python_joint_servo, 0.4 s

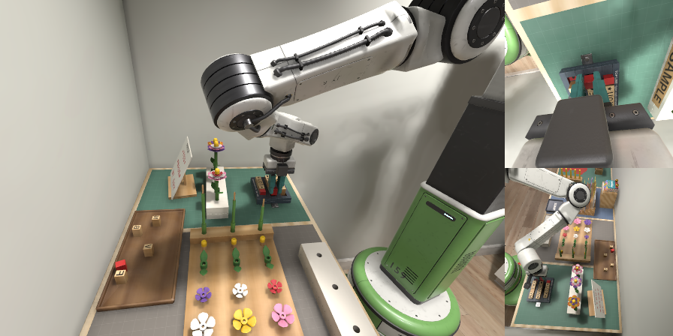R joints 5 74 139 132 137 69 -52, 451 -266 57, 0 1 -100, 98 -20 0, 19. Torso joints 571. Base. Camera 798 305 508, -35 -79 -49, -93 36 8
arm.servo_j([0.084, 1.297, 2.423, 2.307, 2.390, 1.212, -0.904])
arm.gripper.move(0.019)
torso.move(0.571)
base.move(0.000, 0.000, 0.000)

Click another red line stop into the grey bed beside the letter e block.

arm.servo_j([0.084, 1.288, 2.430, 2.290, 2.403, 1.197, -0.891])
arm.gripper.move(0.010)
